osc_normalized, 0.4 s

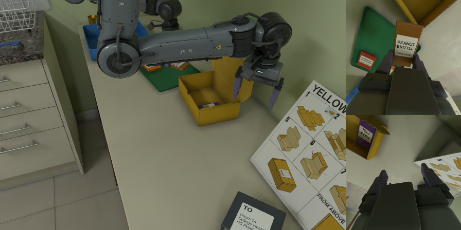R 335 -253 999, 1 9 -100, 69 -72 -6, 94. L 225 191 919, 0 0 -100, -81 -59 0, 54. Base. Camera -82 -796 1461, 23 74 -63, 95 -31 -1

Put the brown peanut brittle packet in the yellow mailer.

[0.000, 0.000, 0.000, 0.000, 0.000, 0.000, -1.00, 0.192, -0.478, -0.002, 0.008, 0.009, 0.804, -0.06, 0.000, 0.000, 0.000]
